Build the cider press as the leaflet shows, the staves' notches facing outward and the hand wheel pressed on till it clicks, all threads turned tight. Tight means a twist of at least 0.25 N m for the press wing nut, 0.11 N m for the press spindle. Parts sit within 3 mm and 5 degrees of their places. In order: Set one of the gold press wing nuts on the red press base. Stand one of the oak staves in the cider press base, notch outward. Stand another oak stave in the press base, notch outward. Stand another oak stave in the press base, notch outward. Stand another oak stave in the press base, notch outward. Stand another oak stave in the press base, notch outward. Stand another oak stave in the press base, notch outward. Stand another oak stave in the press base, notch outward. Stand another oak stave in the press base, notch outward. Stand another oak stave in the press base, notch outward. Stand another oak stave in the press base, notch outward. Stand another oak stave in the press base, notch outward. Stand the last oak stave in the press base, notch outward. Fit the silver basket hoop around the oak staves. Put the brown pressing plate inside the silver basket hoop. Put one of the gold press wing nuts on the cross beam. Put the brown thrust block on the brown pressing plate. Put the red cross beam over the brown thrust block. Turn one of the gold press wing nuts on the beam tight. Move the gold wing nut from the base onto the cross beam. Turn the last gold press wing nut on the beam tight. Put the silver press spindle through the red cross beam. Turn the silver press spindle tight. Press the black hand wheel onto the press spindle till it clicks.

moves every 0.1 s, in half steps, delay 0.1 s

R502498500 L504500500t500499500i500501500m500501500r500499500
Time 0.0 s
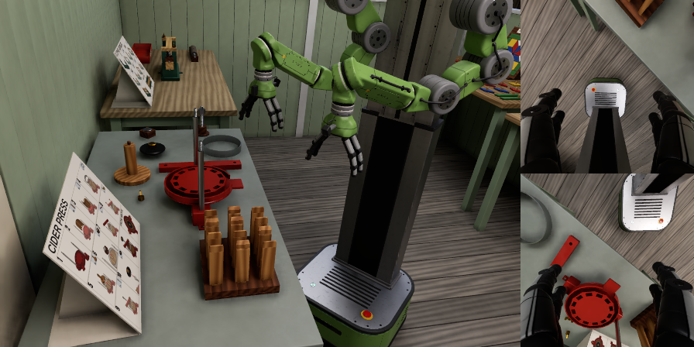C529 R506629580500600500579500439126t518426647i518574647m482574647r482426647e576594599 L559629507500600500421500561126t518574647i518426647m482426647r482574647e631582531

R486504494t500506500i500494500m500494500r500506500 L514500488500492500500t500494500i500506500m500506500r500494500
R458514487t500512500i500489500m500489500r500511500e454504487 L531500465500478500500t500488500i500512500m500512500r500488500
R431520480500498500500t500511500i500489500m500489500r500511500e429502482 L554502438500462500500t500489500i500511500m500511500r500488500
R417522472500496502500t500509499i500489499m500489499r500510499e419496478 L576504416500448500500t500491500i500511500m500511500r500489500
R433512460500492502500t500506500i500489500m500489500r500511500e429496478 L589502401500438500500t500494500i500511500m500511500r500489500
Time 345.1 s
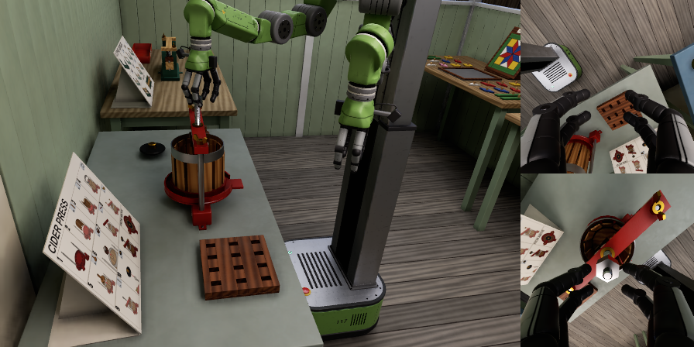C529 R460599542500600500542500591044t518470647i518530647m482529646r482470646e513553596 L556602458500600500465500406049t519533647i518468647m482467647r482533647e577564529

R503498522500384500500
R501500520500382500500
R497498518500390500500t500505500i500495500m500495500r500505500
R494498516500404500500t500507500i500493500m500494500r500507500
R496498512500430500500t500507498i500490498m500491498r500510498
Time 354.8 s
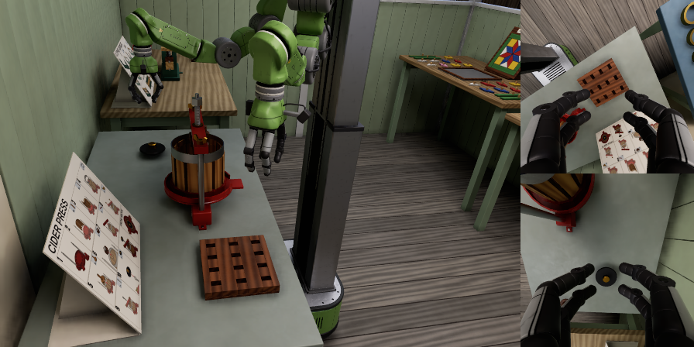C529 R402619593500600499404500473034t518475646i518525647m482524647r482475647e472581621 L506602449500600500464500407049t519533647i518468647m482467647r482533647e529564520

hold
hold
hold
hold
hold
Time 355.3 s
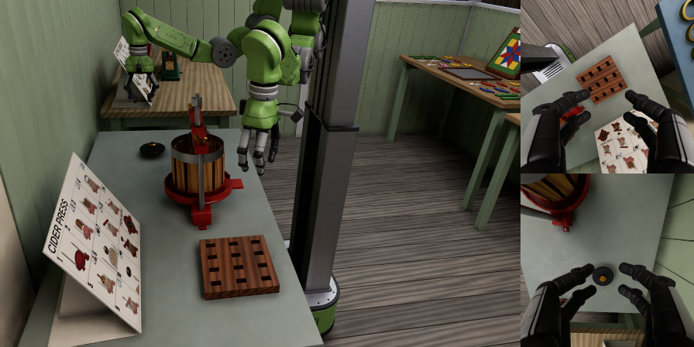C529 R400618593500600499404499473034t518475646i518525647m482524647r482475647e468581620 L504602449499600500464499407049t519533647i518468647m482467647r482533647e524564520

hold
hold
hold
hold
hold
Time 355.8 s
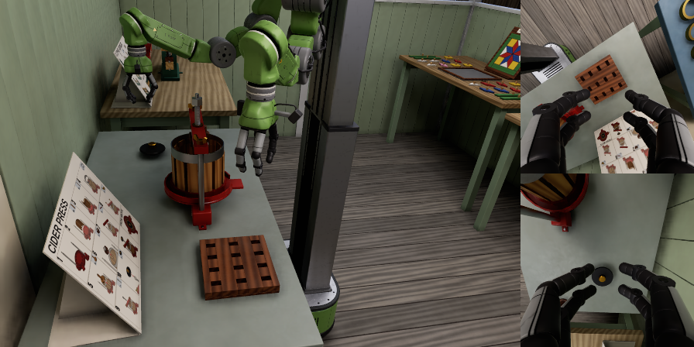C529 R399618593500600499404500473034t518475646i518525647m482524647r482475647e467580620 L503602449500600500464500407049t519533647i518468647m482467647r482533647e524564519

hold
R501520518
R497546534500498500500
R496574554500496500500
R494590566500494500500
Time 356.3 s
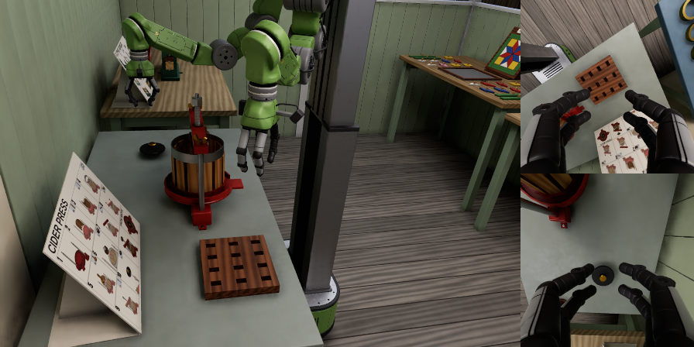C529 R398627599500600499404500471034t518475646i518525647m482524647r482475647e469585623 L503602449500600500464500407049t519533647i518468647m482467647r482533647e524564519

R496602576500494500500
R496606578500494502500
R496606578500494502500
R496606576500494502500
R496596568500494502500
